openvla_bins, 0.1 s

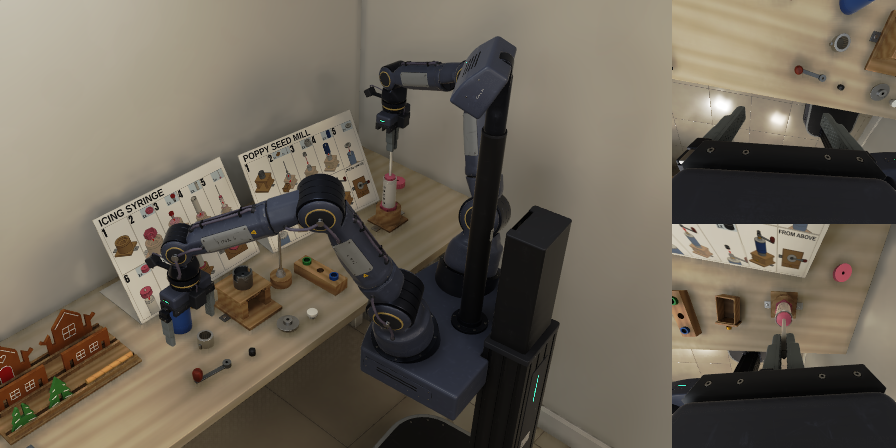R 161 -225 2426, 0 80 59, 58 -48 66, 7. L -320 222 1857, 0 81 59, 60 -47 64, 110. Base. Camera 2322, 1 -81 -59

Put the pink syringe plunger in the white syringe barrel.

128 133 132 128 128 128 1 128 128 128 128 128 128 255 128 128 128
